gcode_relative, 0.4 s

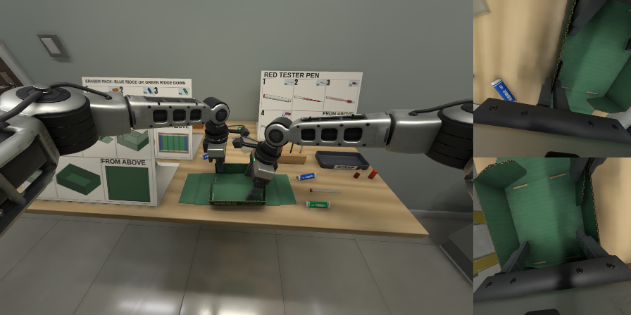R 461 -40 16, 0 31 -95, 100 -1 0, 91. L 525 57 30, 0 0 -100, -100 1 0, 6. Base. Head 0 40. Camera 122 0 413, 77 0 -64, 0 -100 0

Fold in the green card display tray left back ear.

T1 G91 G1 X0.0 Y0.0 Z0.0 A0.0 B0.0 C0.0 S91.9
T2 G91 G1 X-2.1 Y3.5 Z41.6 A0.8 B-0.3 C2.2 S18.2
